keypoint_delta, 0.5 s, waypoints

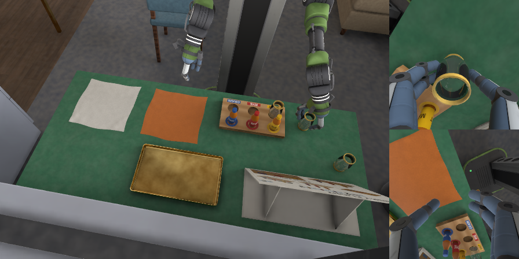R 4 828 757, 1 100 0, 48 -1 87, 50, tips 0 -34 145, 12 33 146, -12 33 147. L 497 932 585, 0 100 1, 51 1 -86, 46, tips 0 31 145, 12 -33 146, -12 -32 146. Base. Camera 979, 2 86 50, 100 -2 0

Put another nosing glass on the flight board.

R500500500502500504498500497t500500500i500500500m500501500 L464420508492499513508500488t500485496i500513497m500513497 B500500500
